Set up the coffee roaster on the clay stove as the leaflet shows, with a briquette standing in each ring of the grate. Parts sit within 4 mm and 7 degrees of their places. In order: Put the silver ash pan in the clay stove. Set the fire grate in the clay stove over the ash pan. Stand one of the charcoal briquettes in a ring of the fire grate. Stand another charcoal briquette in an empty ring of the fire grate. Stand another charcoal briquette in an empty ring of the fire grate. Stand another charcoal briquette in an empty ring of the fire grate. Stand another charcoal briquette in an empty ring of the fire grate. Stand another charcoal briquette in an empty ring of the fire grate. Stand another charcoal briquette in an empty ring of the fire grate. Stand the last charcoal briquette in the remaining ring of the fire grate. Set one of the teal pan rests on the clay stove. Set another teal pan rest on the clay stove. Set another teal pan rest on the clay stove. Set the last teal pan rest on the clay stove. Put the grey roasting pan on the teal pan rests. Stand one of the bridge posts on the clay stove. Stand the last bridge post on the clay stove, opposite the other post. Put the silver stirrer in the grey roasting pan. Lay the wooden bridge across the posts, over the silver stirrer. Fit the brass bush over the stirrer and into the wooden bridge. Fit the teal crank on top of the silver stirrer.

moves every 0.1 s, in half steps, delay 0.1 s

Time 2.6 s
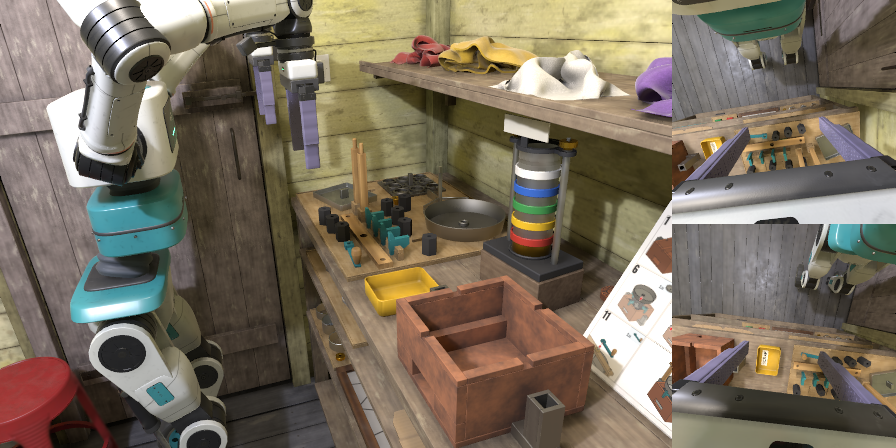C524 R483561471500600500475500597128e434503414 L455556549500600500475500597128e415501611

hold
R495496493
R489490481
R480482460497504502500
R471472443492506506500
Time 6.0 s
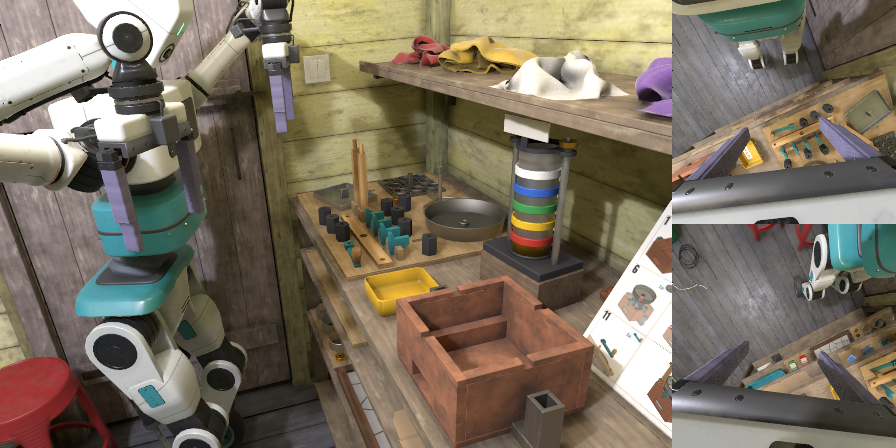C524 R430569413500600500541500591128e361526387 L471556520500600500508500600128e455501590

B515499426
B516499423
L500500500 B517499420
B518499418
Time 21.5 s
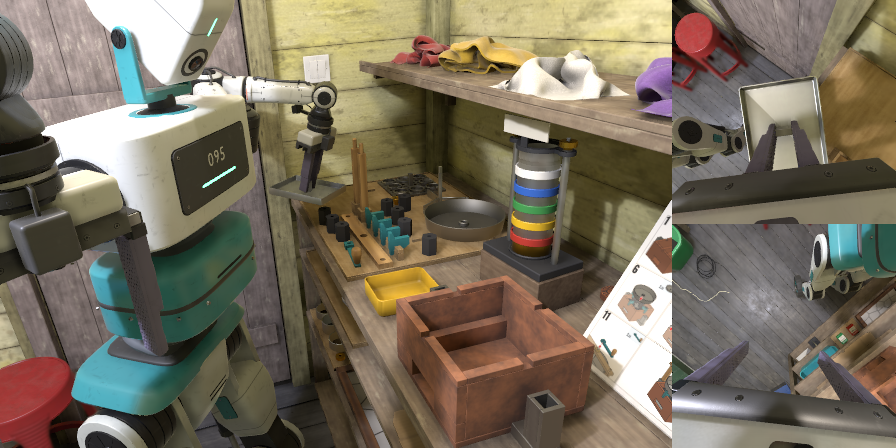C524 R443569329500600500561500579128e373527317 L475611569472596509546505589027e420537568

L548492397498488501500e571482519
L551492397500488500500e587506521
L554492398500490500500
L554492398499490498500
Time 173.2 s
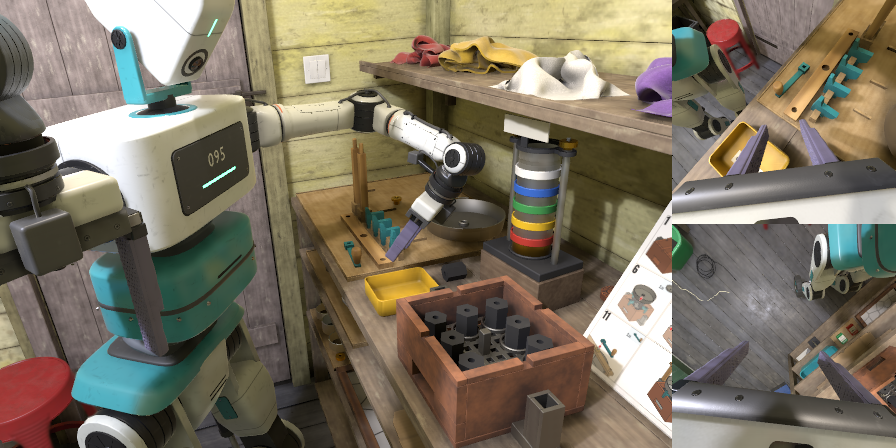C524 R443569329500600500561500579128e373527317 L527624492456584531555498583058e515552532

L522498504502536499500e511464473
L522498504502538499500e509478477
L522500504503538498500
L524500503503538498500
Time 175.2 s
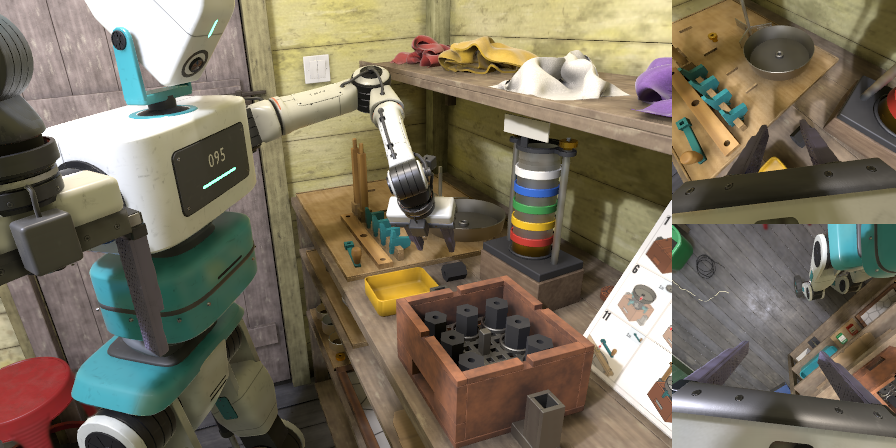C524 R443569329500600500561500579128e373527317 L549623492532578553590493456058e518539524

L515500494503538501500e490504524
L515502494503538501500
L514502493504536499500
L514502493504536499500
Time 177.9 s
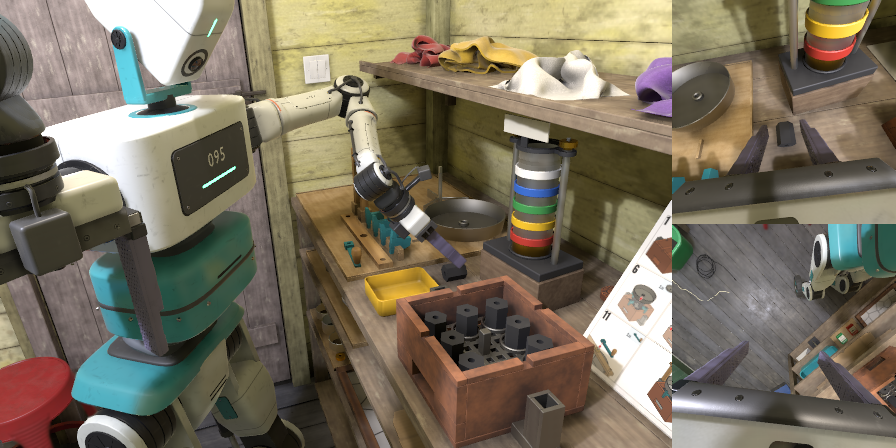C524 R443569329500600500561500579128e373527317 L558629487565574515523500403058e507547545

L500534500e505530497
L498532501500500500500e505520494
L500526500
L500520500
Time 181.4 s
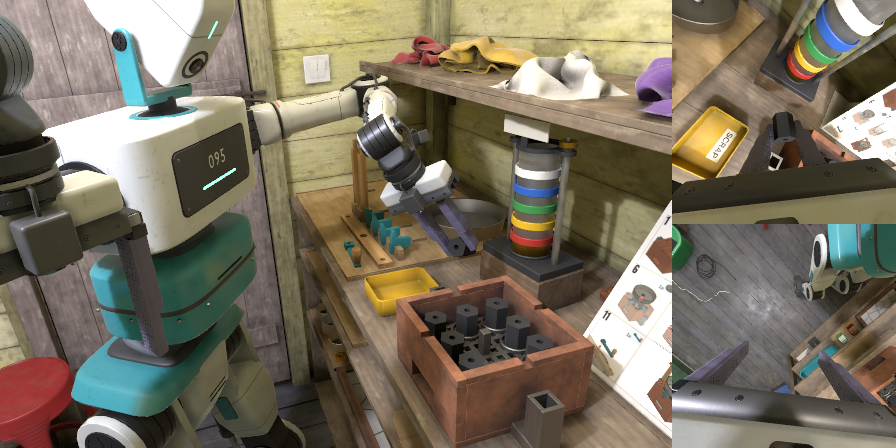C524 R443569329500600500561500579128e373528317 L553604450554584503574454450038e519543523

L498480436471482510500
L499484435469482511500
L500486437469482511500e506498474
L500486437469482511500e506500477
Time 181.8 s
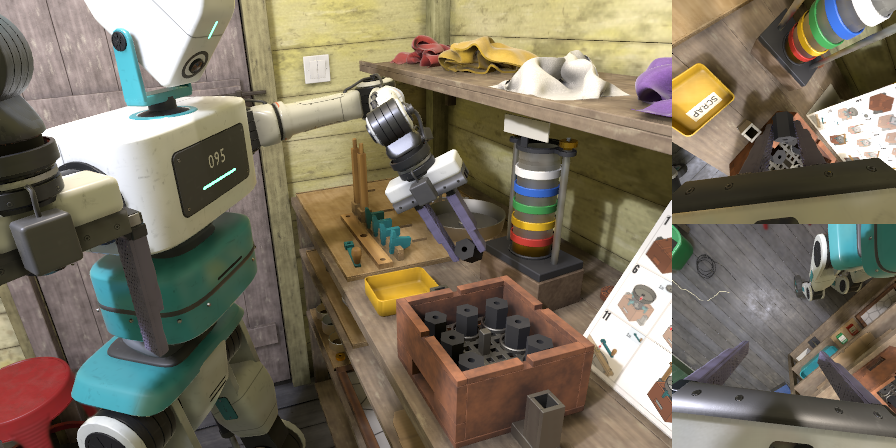C524 R443569329500600500561500579128e373527317 L553599435547588490584452476038e521544516

L500490437470484513500
L500496437470486513500
L502498438469486514500
L503500440469486514500
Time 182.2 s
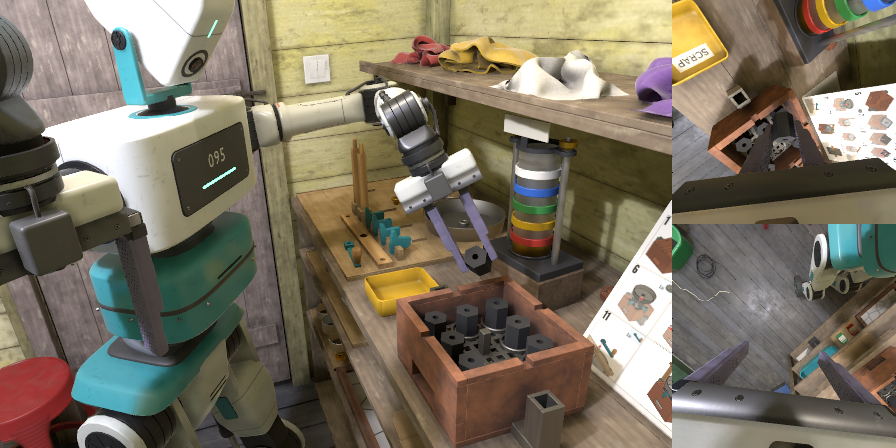C524 R443569329500600500561500579128e373527317 L553597423541588478590457494038e522546512

L503504440469488514500
L503510440467490515500
L504512442467492515500
L504516446467492515500
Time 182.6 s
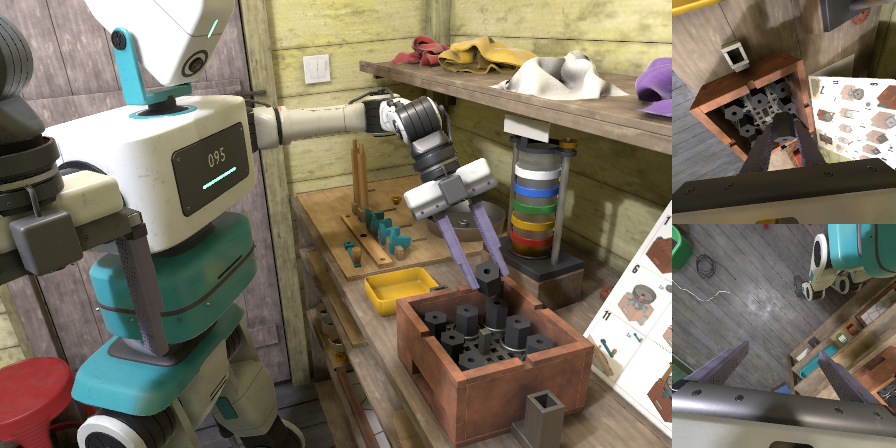C524 R443569329500600500561500579128e373527317 L553599408533585458595471514038e523554510

L503518447467492515500
L502524450468494517500
L502526453468496517500
L502528460471498515500e492540506
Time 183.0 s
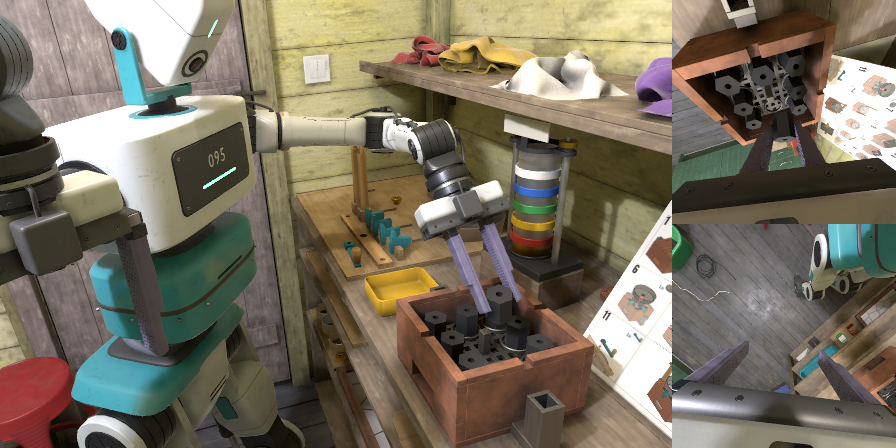C524 R443569329500600500561500579128e373527317 L554603398526577442596485523038e522561509

L503526469476498511500
L501524480483500507500
L499520488491500504500
L499514496495500503500
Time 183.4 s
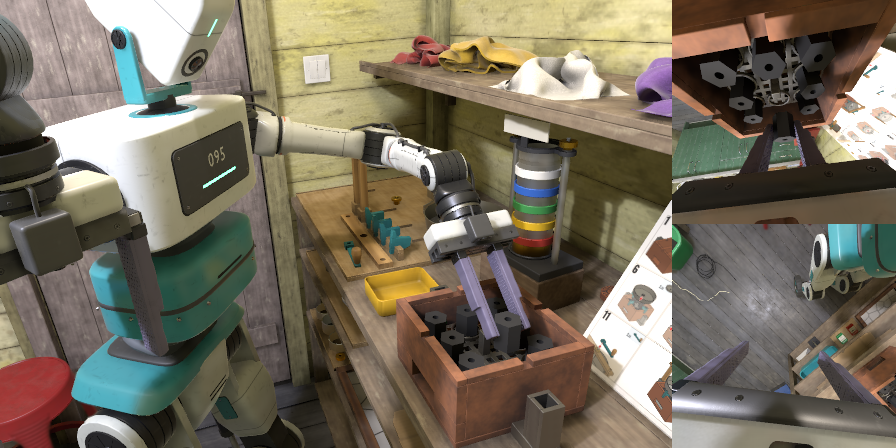C524 R443569329500600500561500579128e373527317 L554609390520568429597499526038e520570510

L499508496
hold
L500502500
hold
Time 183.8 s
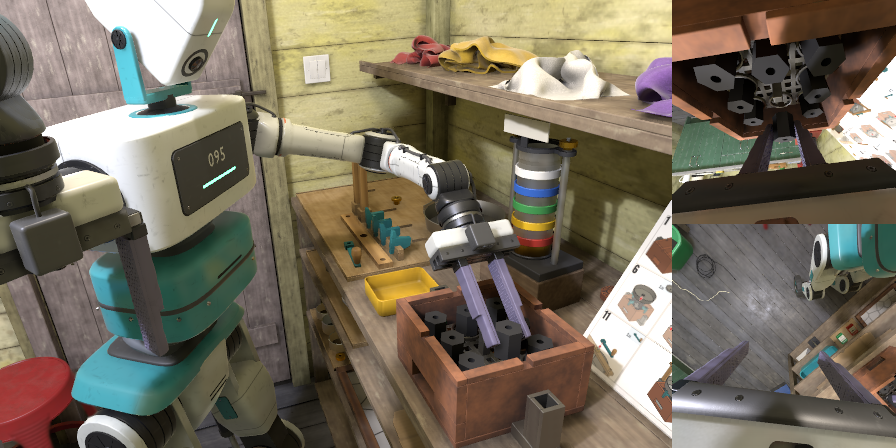C524 R443569329500600500561500579128e373527317 L555611389519567428597501526038e520571510

hold
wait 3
L500506500
L500516500
L499524498
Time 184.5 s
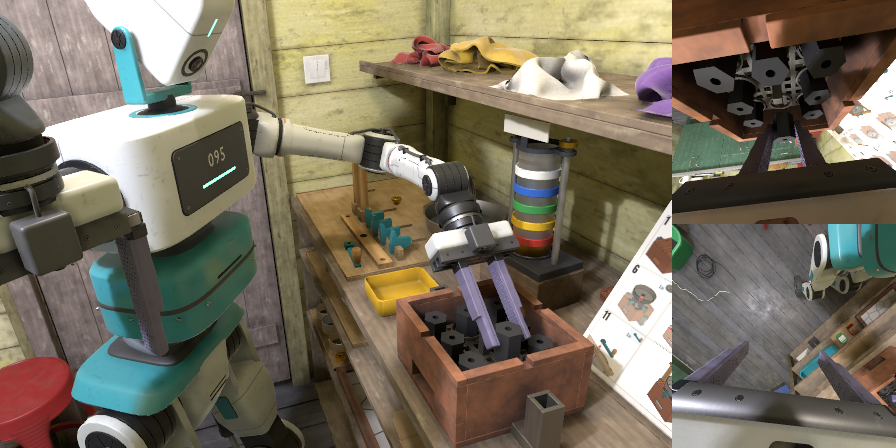C524 R443569329500600500561500579128e373527317 L555612390519567428597500526038e520571510

L499528498
L498528501
L500524500
L500518500
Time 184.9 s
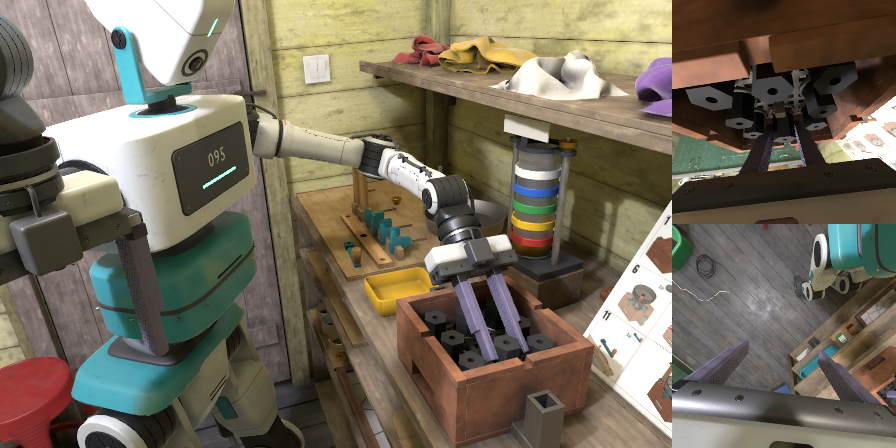C524 R443569329500600500561500579128e373527317 L554618390519567428597500526038e519575510

L500516500
L500512500
L500506500
L500502500
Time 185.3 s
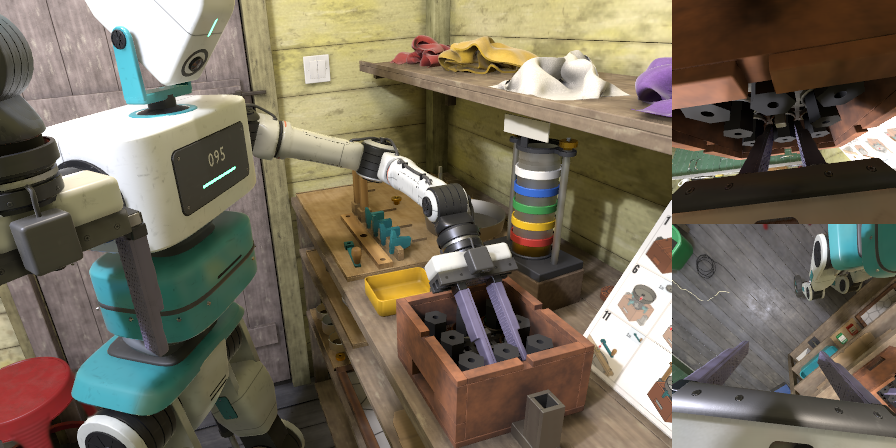C524 R443569329500600500561500579128e373527317 L554621389519567428597500526038e519576510

hold
hold
L500502500502500499510
L500502500502500499506
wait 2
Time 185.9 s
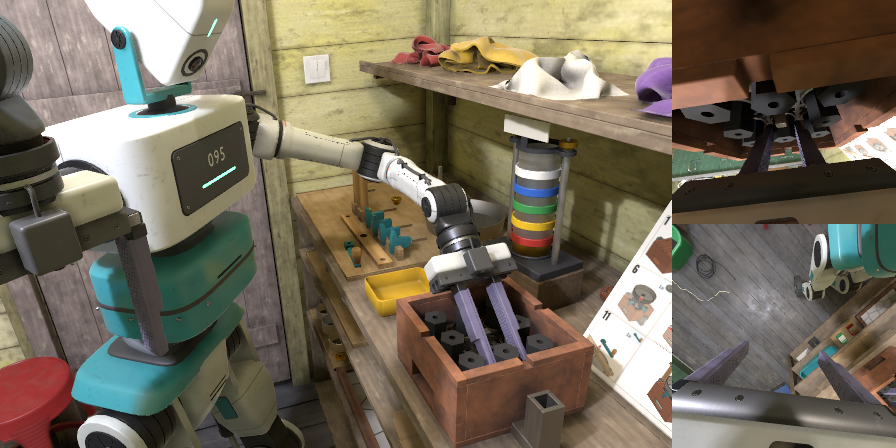C524 R443569329500600500561500579128e373527317 L554621389519567428597500526038e519576510

hold
hold
L500490500
L500474500498500501500
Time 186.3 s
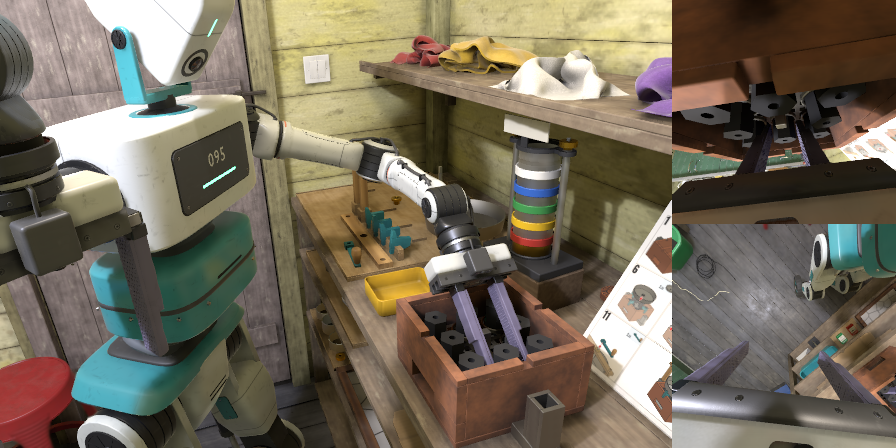C524 R443569329500600500561500579128e373527317 L554620389519567428597500526044e519576510

L500456500
L500440500
L500434507498496501500e508464509
L499434520501490504500
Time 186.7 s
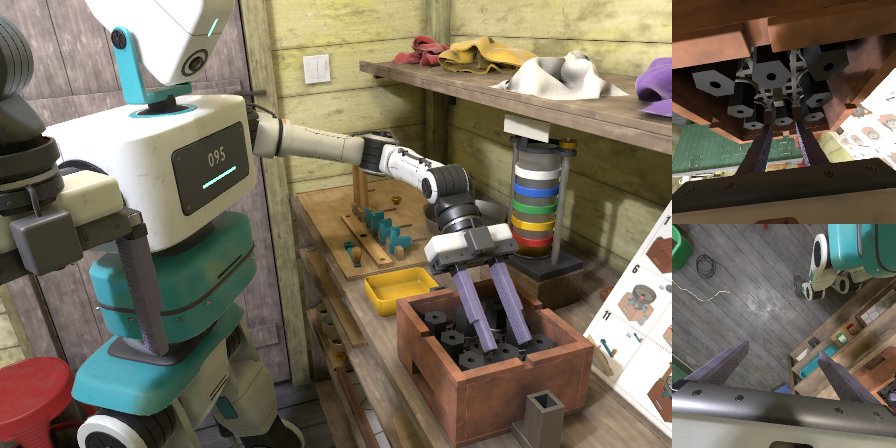C524 R443569329500600500561500579128e373527317 L554608390520566428596501527044e520570511

L496444544501482509500
L495458567500474514500
L493474585500470517500
L490488592500468517500
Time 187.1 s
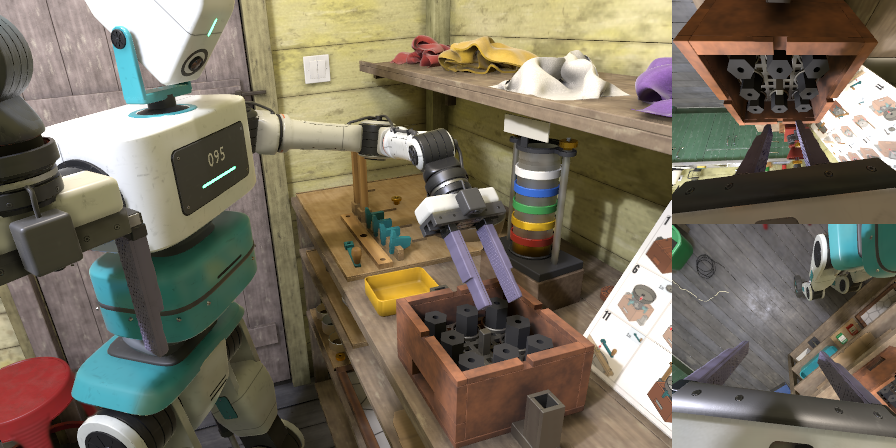C524 R443569329500600500561500579128e373527317 L553599401525568432591508541044e520566517

L488502596502468518487
L487510598502468518500
L487514598504468519500
L484518598505468518500e461484568
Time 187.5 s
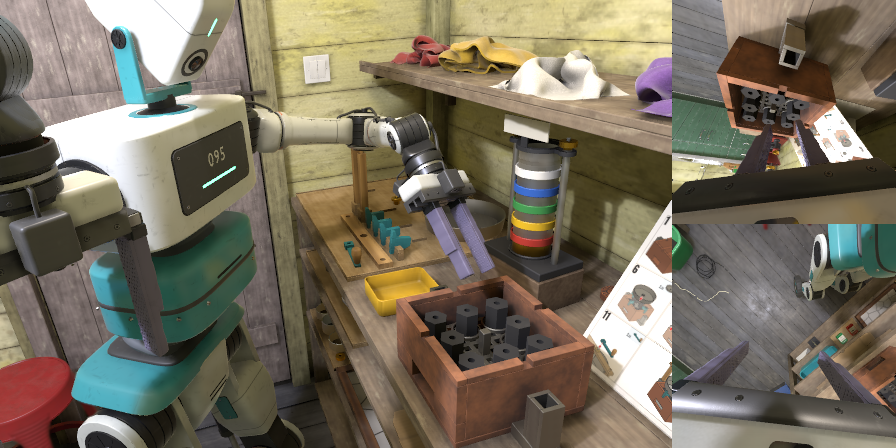C524 R443569329500600500561500579128e373527317 L551600422532573439576518562043e513564533

L484518598505468518500
L483518596505468518500
L483520596508468519500
L482518594508470519500
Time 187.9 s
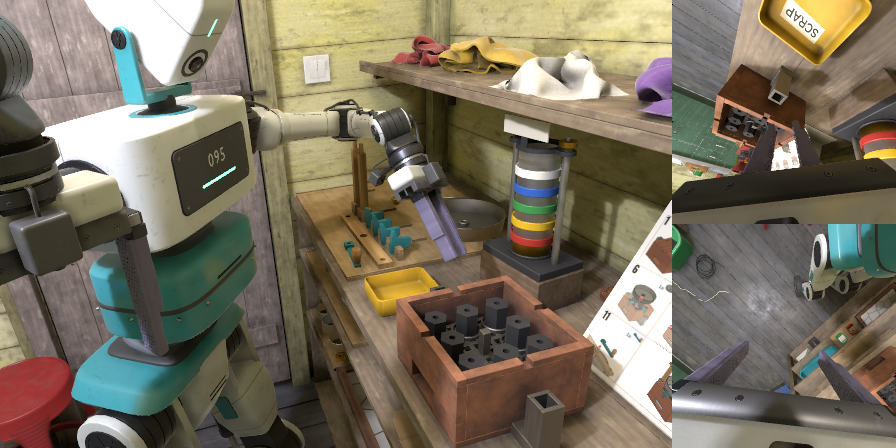C524 R443569329500600500561500579128e373527317 L547604446536580452553525581031e502560550

L482518594509470520500
L480518596509470520500
L482516594511470519500
L481514593511470519500
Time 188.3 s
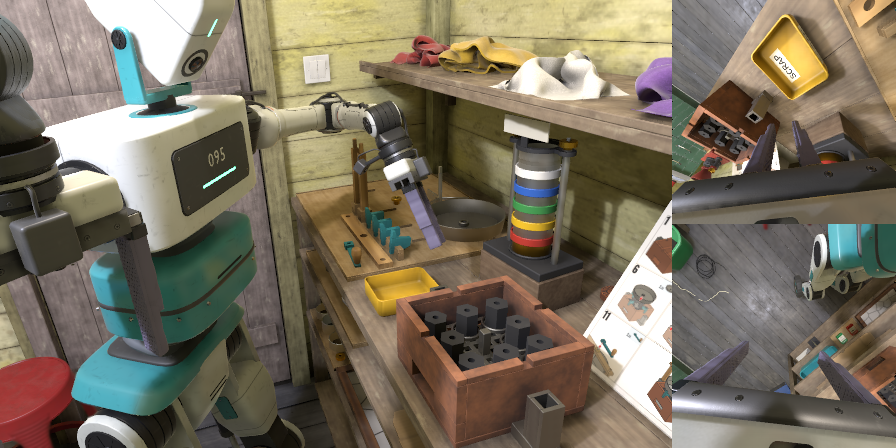C524 R443569329500600500561500579128e373527317 L543607467533588465529526592031e491557559

L480516591512470521500
L480516591514472520500
L480514591514472520500
L480514591515472521500
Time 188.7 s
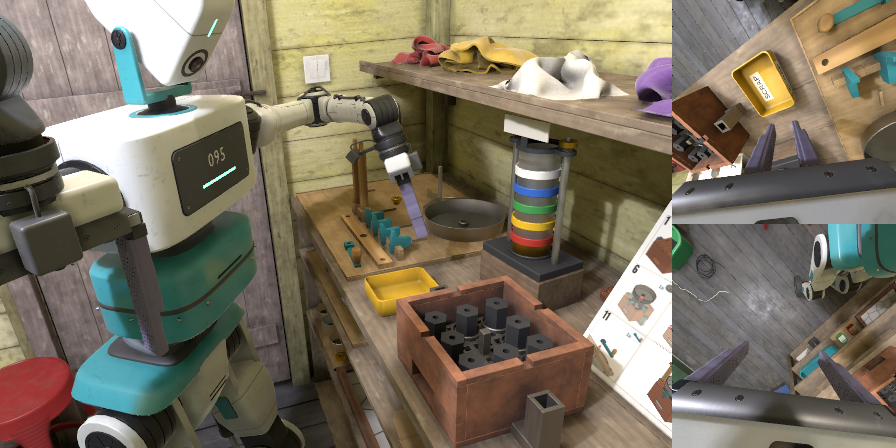C524 R443569329500600500561500579128e373527317 L539610484527594478507521598031e485554564

L479514590515474521500
L478514588515474521500
L479512582516476520500
L482510570514480517500
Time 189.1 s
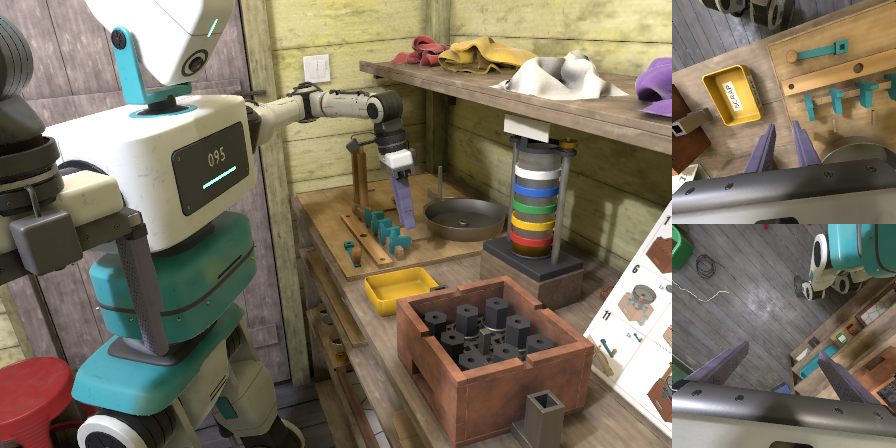C524 R443569329500600500561500579128e373527317 L533614506513599494483508598031e477551567

L487510552512486514500
L490510536507490510500
L495508521505494507500
L498506511
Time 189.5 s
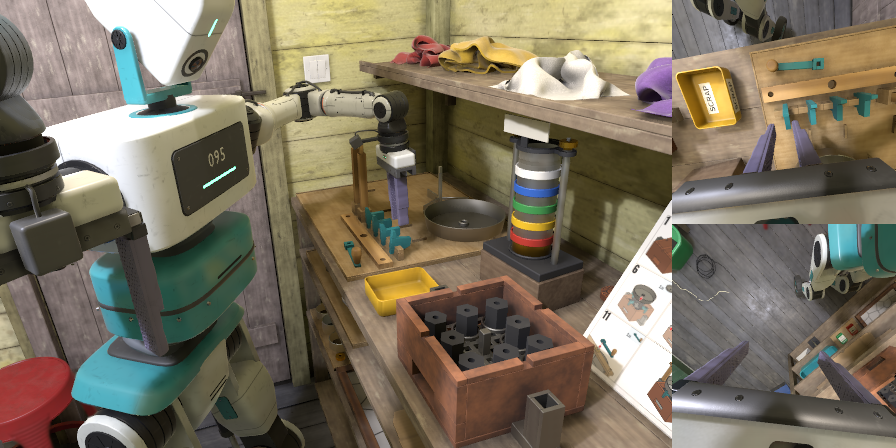C524 R443569329500600500561500579128e373527317 L531615514505600500475501597031e476551568

L499504506
hold
hold
hold
hold
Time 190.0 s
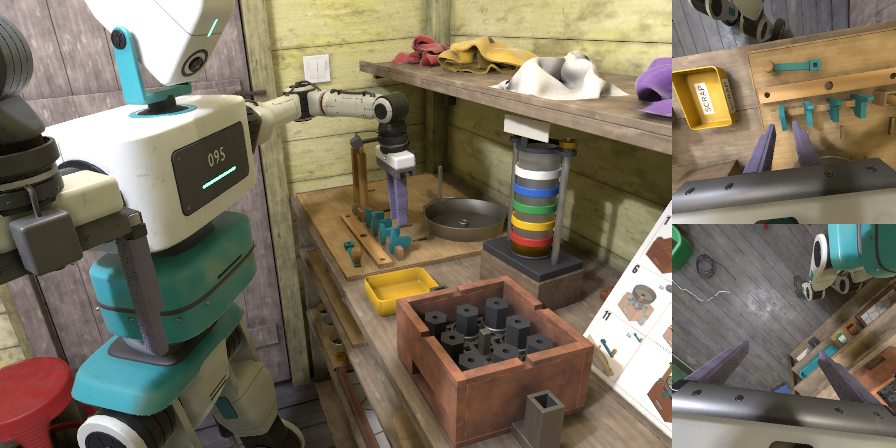C524 R443569329500600500561500579128e373527317 L531616515505600501474500597031e475551568

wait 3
L501514497501498502500
L501528497
L499538498
L498540501
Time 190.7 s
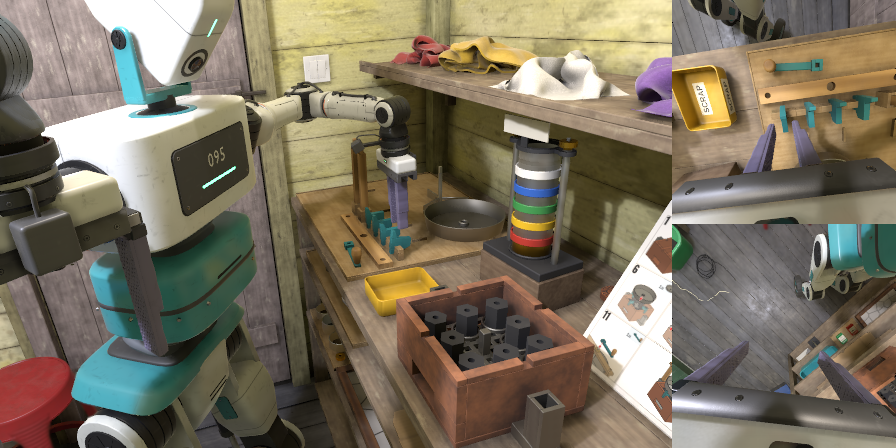C524 R443569329500600500561500579128e373527317 L531620515504600502473499596031e476552568

L500538500
L500534500
L500524500
L500516500
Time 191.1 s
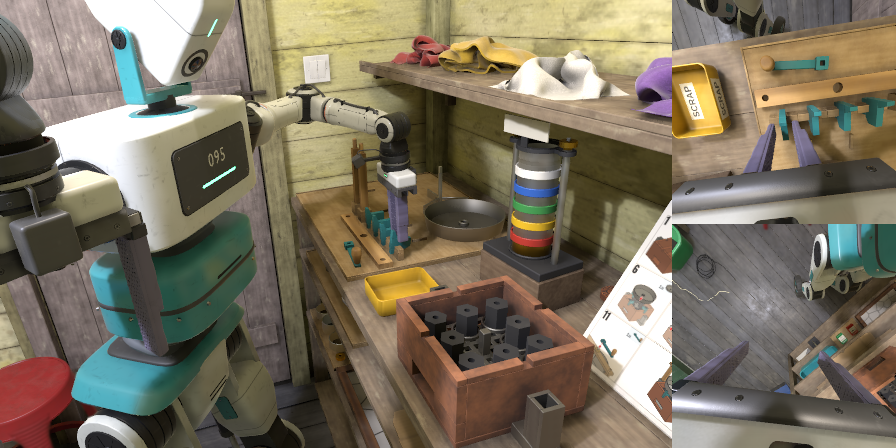C524 R443569329500600500561500579128e373527317 L531627515504600502473499596031e476552568

L500510500
hold
L500502500
L500500500502500499469
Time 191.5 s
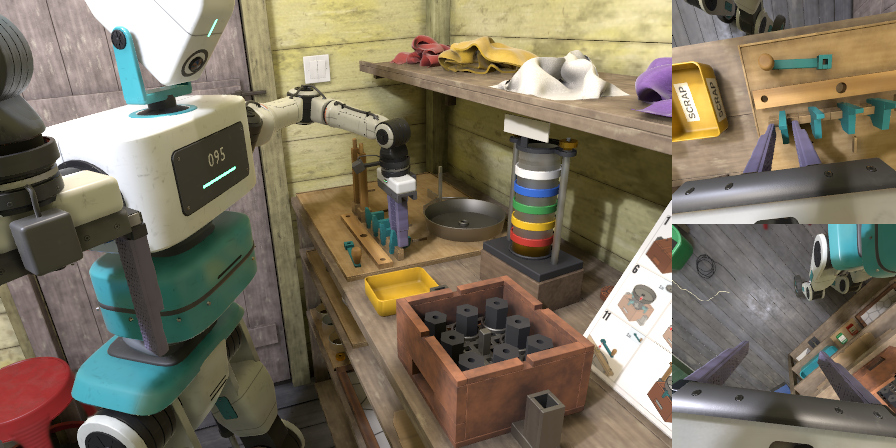C524 R443569329500600500561500579128e373527317 L531630515504600502473500596031e477553568

hold
hold
hold
hold
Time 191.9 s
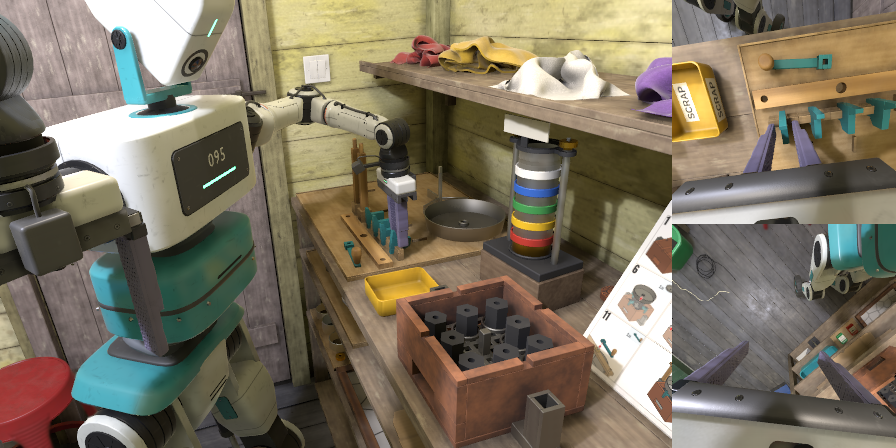C524 R443569329500600500561500579128e373527317 L531630515504600502473499596013e477553567

hold
hold
hold
L500486500
L500472500
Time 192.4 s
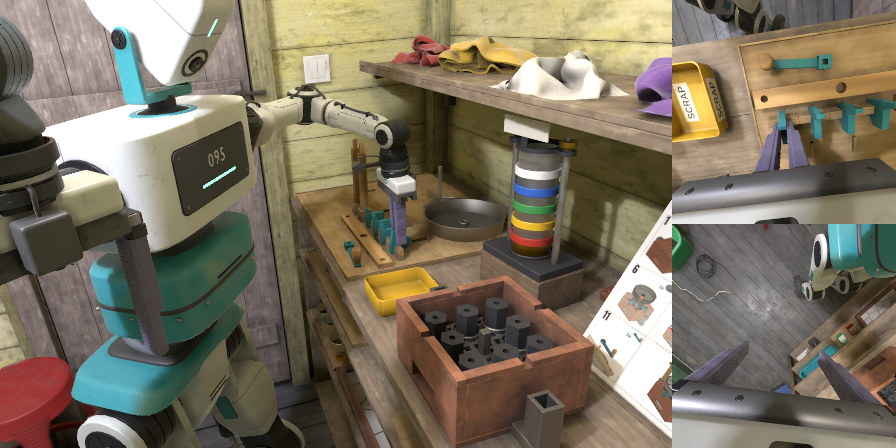C524 R443569329500600500561500579128e373527317 L531629515504600502473499596011e477553568

L500464500
L499462496
L501466480
L501470458499500498500
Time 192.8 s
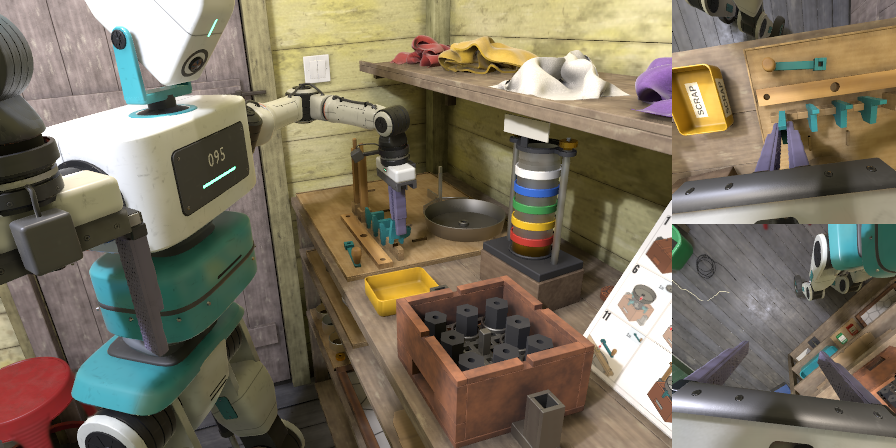C524 R443569329500600500561500579128e373527317 L531622514505600502473499596011e476552568

L498470433
L497470415501500497500e566516465
L497470403501502497500e577512453
L498468397501502497500
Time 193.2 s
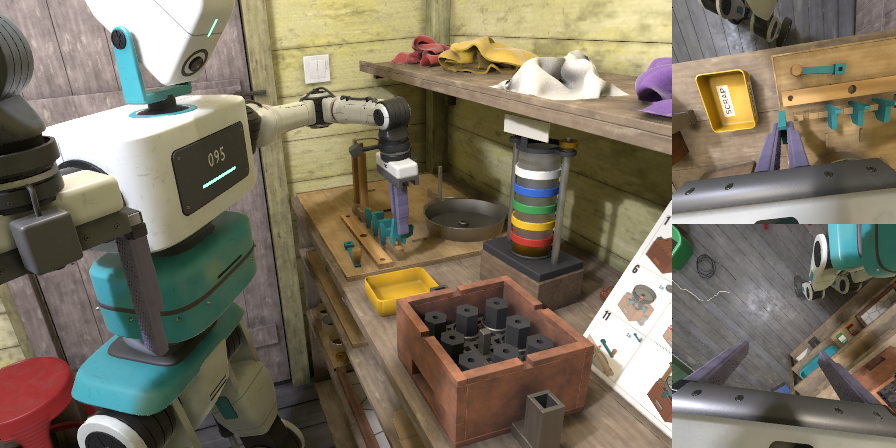C524 R443569329500600500561500579128e373527317 L531615499506600502473499596011e486555563

L495468397499502496500
L495468397499502496500
L493470398499502496500
L493468398499502496500e567484413
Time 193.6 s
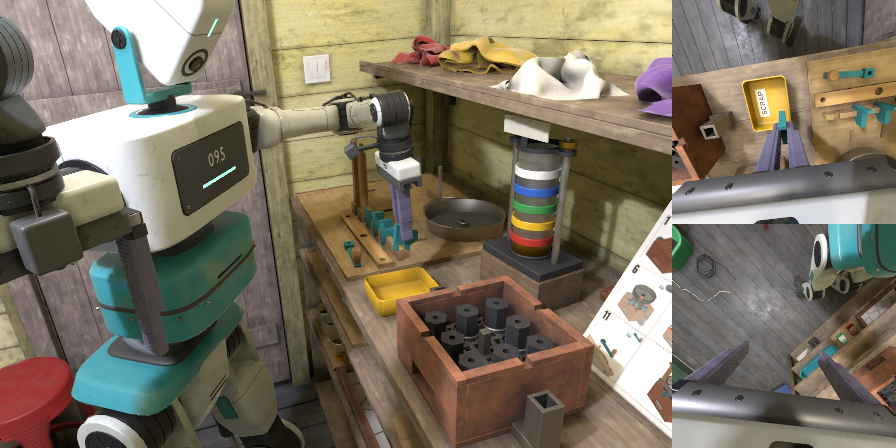C524 R443569329500600500561500579128e373527317 L530608476509600503475499597011e504558548

L493466398500502493500e560454413
Re498496504 L491464397500502493500e550442410
L489464399500502493500e540440410
L490466400499500491500e531448404
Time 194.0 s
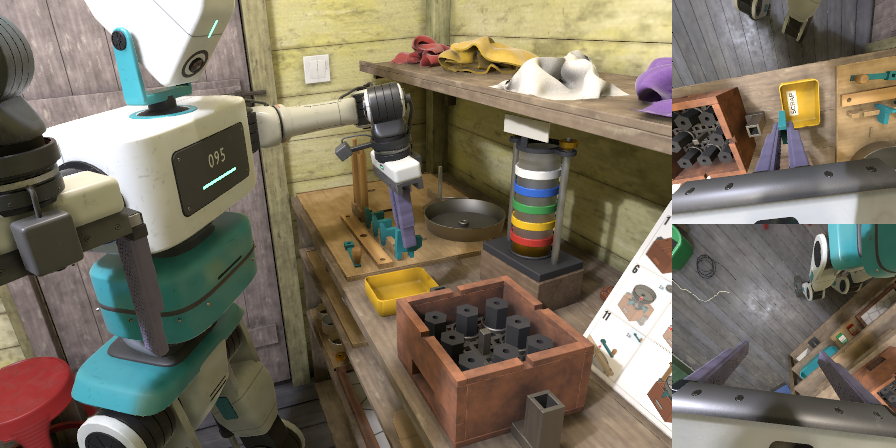C524 R443569329500600500561500579128e373527317 L528601454514599504476500597011e517550528

L493472398499500491500e522446400
L497480396500500493500e514454396
L500490393501498494500e509476392
L503502394e503494394
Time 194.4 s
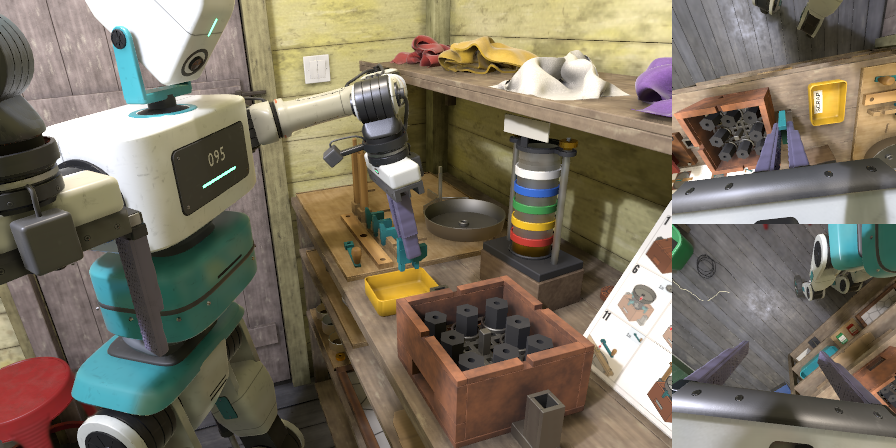C524 R443569329500600500561500579128e373526317 L527596431520598505476500597011e523538505

L504508393499498498500e495498397
L505512397
L505514412
L505516426497500499500
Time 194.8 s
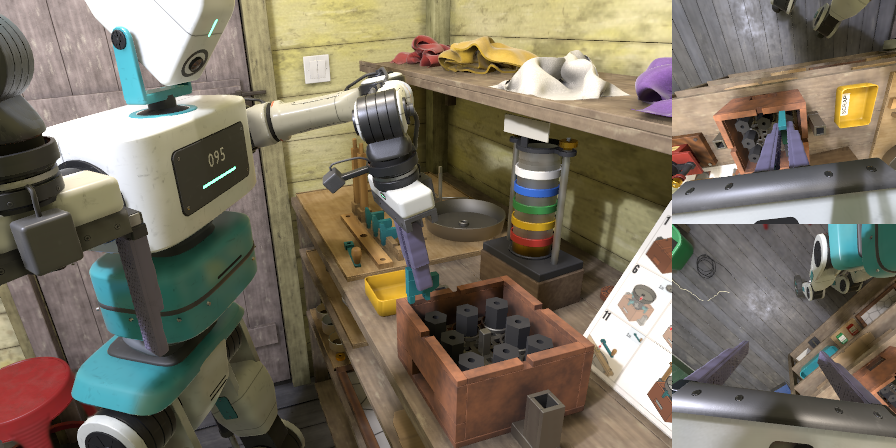C524 R443569329500600500561500579128e373527317 L527598409520598506474500597011e522538482

L506514448
L505510468
L502508484498500501500
L500506493
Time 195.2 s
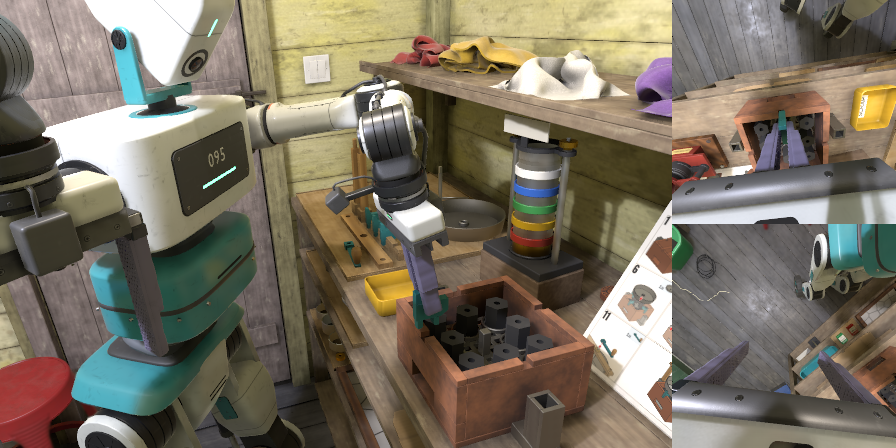C524 R443569329500600500561500579128e373527317 L528601399520598505474500596011e519540470

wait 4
L500500500
hold
hold
L500502500
L500506500
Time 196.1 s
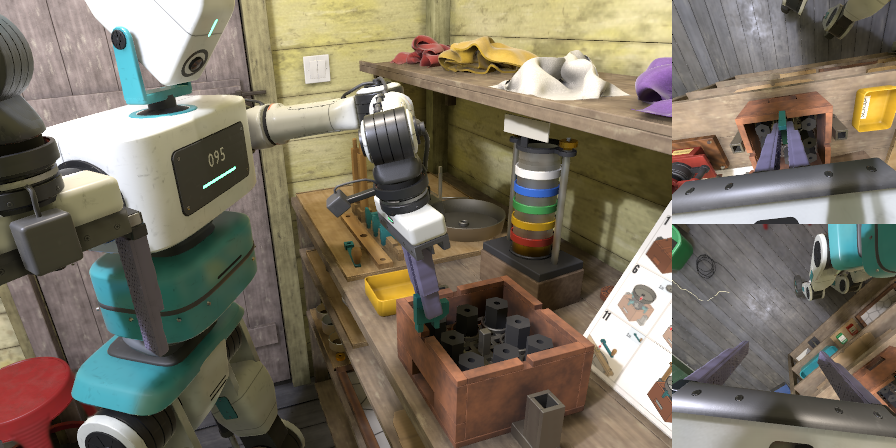C524 R443569329500600500561500579128e373527317 L528601398520598505474501596011e519540470

L500508500502500499500
L501508502
L501508502
L500510500
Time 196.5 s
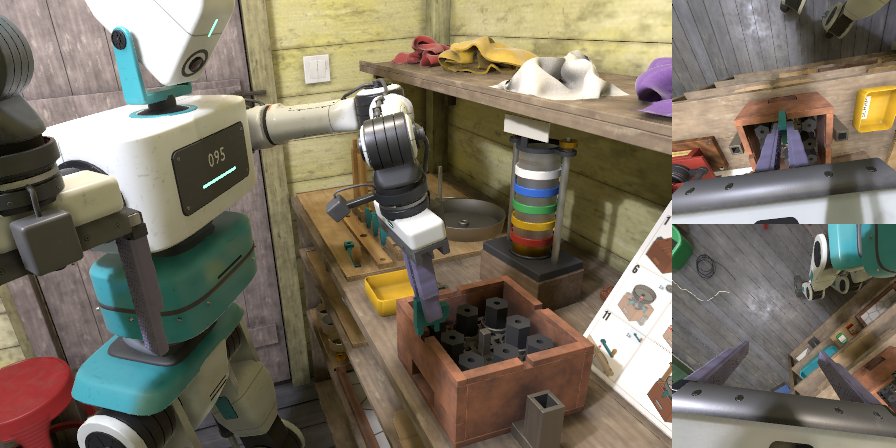C524 R443569329500600500561500579128e373527317 L528603398520598506474500596011e519541469

L500510500
L500510500
L500508500
L500510500
